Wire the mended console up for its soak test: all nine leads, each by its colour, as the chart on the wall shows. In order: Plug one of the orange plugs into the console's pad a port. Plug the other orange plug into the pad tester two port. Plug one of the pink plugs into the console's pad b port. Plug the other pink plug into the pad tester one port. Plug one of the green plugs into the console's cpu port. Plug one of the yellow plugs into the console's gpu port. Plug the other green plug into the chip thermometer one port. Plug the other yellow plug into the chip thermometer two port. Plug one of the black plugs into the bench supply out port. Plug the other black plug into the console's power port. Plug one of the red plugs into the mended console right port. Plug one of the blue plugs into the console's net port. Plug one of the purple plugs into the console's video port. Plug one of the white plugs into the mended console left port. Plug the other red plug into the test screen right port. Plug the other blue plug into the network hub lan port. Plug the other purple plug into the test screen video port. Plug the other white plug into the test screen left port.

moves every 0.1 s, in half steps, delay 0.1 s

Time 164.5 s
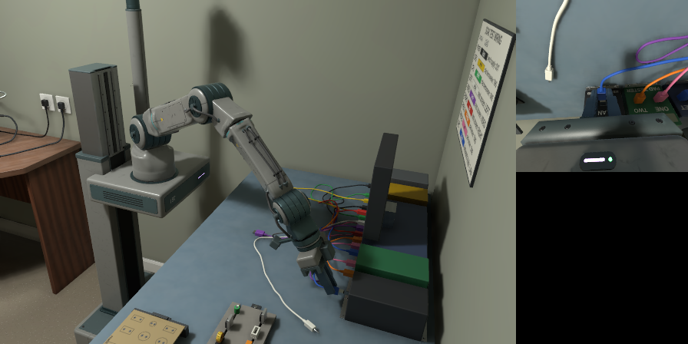C525 R545669439546587480534503594015e466575507

R516500493
R516500493
R516500493
R520502492499500498500
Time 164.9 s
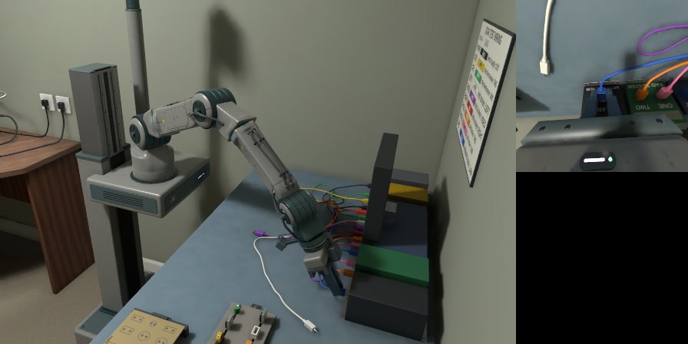C525 R547668438545587480534503594015e468578507

R523502491
R523502491
R523502491
R514502495
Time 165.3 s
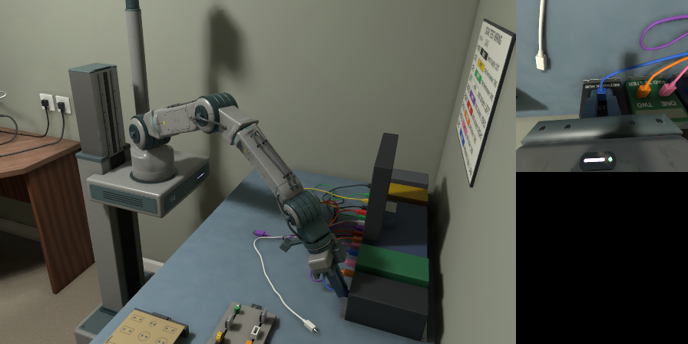C525 R549668437545587481534503594015e469581507

R505502497
R496502499
R496502501498500500500
hold
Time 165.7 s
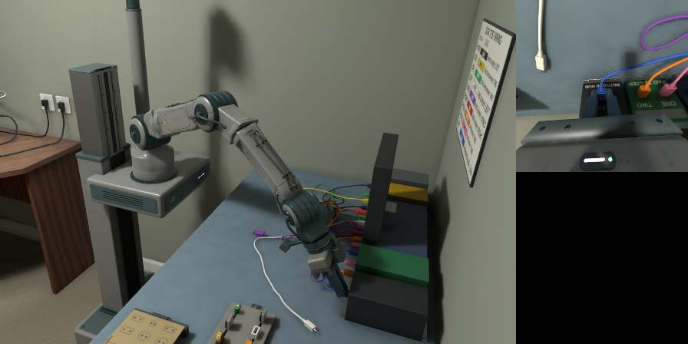C525 R549669437547586480534503594015e469579507

R498500501
hold
R498500501502500500510
R498500501502500500507
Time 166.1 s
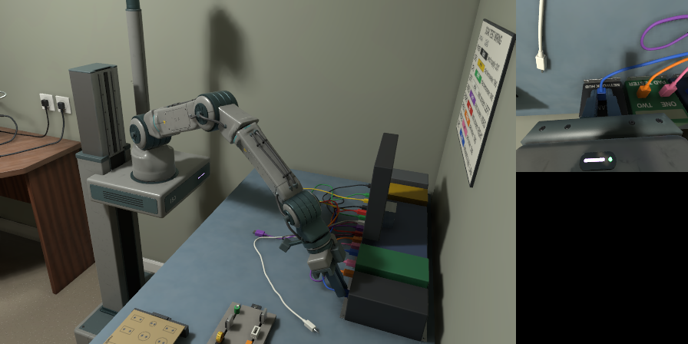C525 R549669437546586480534504594025e469579507

hold
hold
R500496502
R488476506
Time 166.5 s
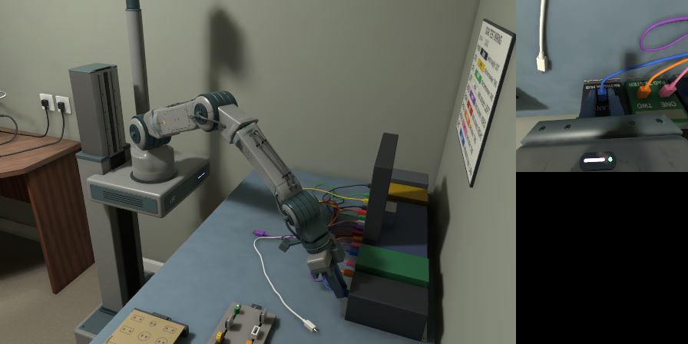C525 R549668437546587480534503594022e468579507

R474452512500496500500
R461436528500482500500
R455440543500464500500
R461462552500446500500
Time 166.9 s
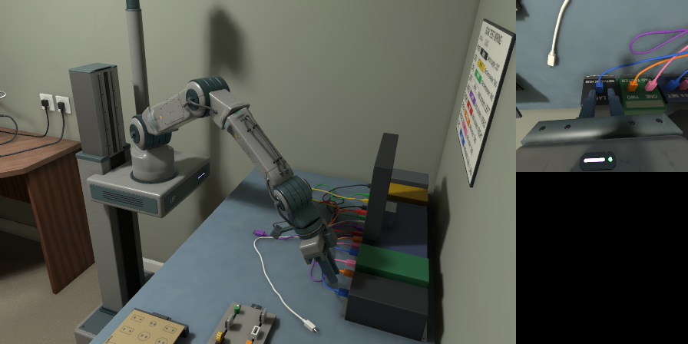C525 R541657443548587486522503597022e460566508

R468484556500436500500
R475496556500432498500
R477498556502432499503
R475500556502432500500
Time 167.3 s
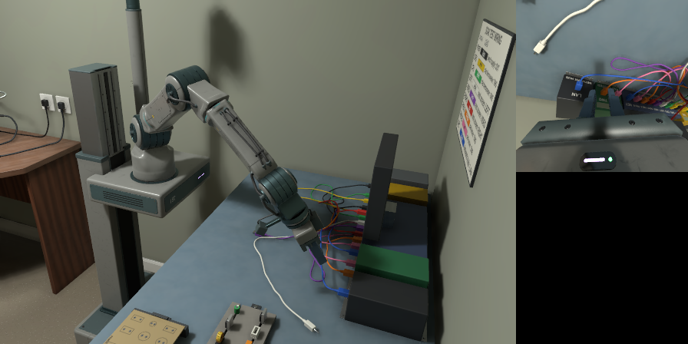C525 R536655455549587510475503597025e450564503

R473502555502432500500
R471500555500432498500
R471500555500432498500e500512492
R471500555502432500500
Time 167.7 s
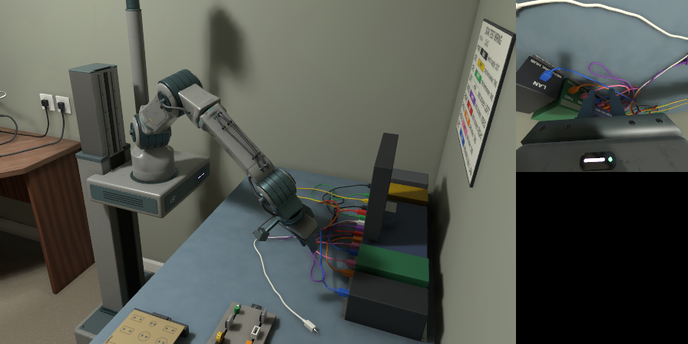C525 R530655467538587532432503573025e448566500

R471502555502432500500
R469500552500432500500
R468500550500434500503
R470500550500434502500
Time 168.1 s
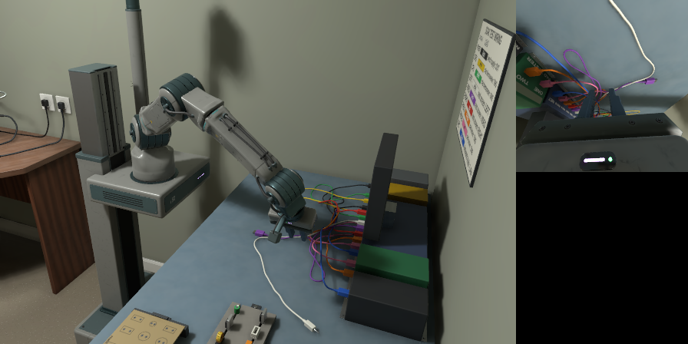C525 R523655478517587547405502531028e450569499

R468502550500432502500
R468500548500432500500
R466502548500434500500
R469500546500434502500
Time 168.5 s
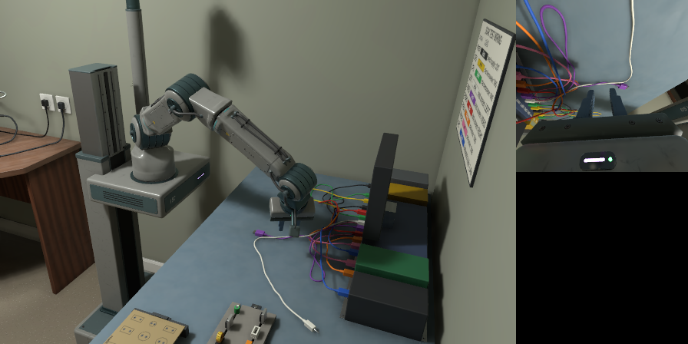C525 R517656488492587549402501482028e453568502

R469500544500434502500
R469500544500432500500
R469500544500432500500
R470502542500434502500
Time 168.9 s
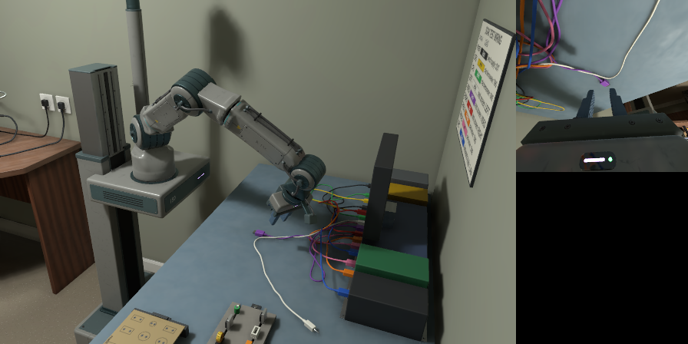C525 R510656498469587539422501437028e456565506

R472506543500436502503
R469522546498442500500
R466536549498450500500e503486513
R472546543500468500500e499504496
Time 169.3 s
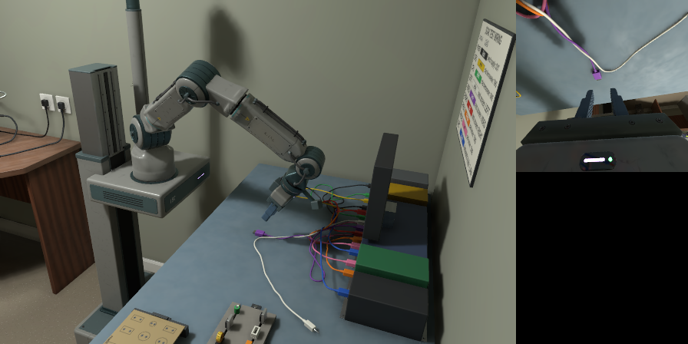C525 R503660508455587521456499410031e458562510

R481544530500486500500e500512490
R490528516500496500500
hold
hold
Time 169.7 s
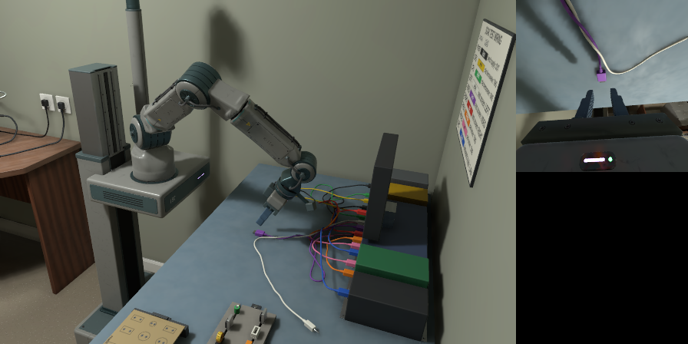C525 R501666512453587518463500407031e458563509

hold
R500524498500500500500
R501548496500498500500
R501556496
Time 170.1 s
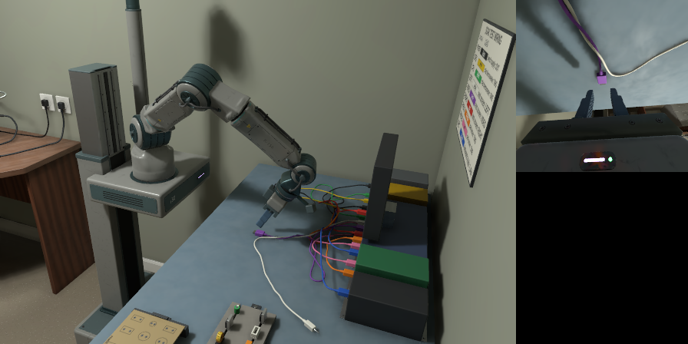C525 R501671512453586518463500407031e460566508

R500546498
R498526500
hold
hold
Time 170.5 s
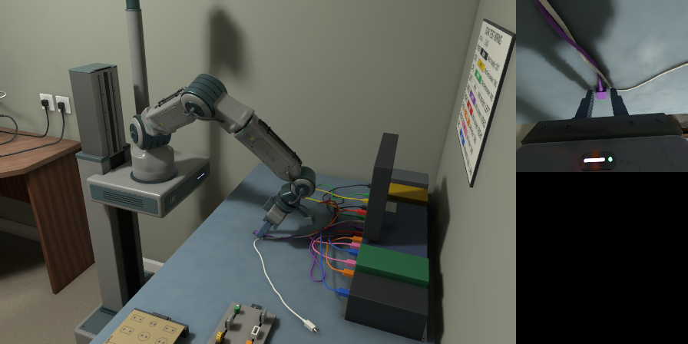C525 R501677511453586518463500407031e461570507

R500500500500498500469
hold
hold
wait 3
R504472499500502500500
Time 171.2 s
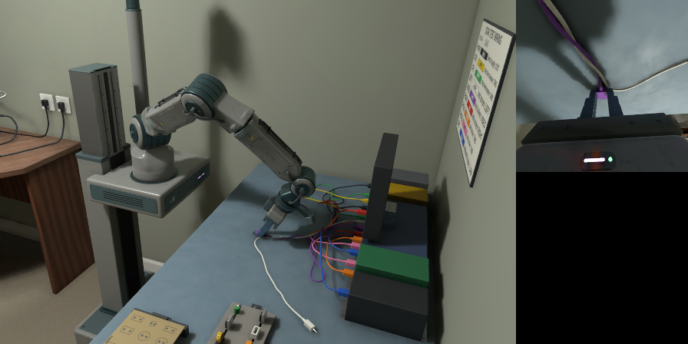C525 R501677511453586518464500407019e462570507

R510440500500508500500
R520410503500524500500
R529402507502542500500
R539418509502558500500
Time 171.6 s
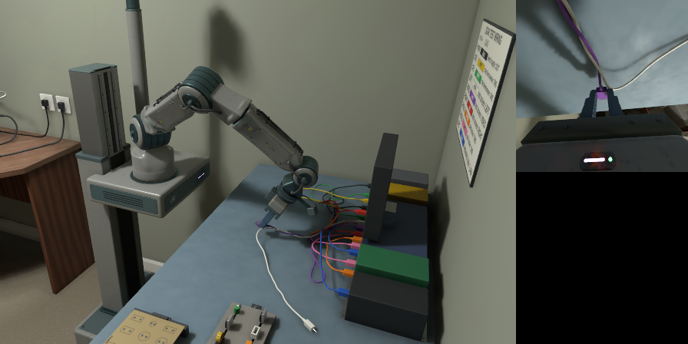C525 R503666512455587521457499410019e459565509

R542444512500566500500
R546466513500568500500
R547478511500568500500
R547482509500570498500
